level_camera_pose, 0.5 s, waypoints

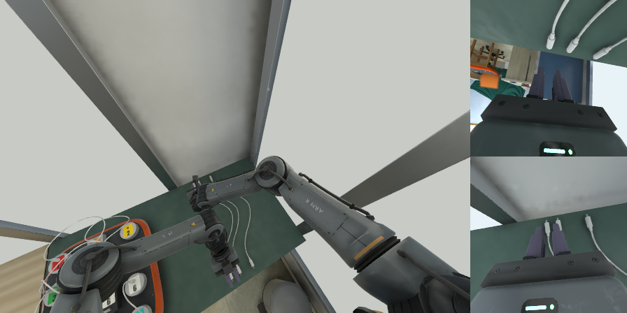R -213 783 359, -35 65 68, 89 0 47, 19. L -4 773 -40, 35 70 -63, 88 -1 48, 20. Base. Camera 1671, 0 82 58, 100 0 0
R447696340465565568589500547019 L499693240535570437588499548020 B500500500

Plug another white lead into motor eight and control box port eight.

R443705345464565567589500547019 L495705245534570437588500547020 B499502500
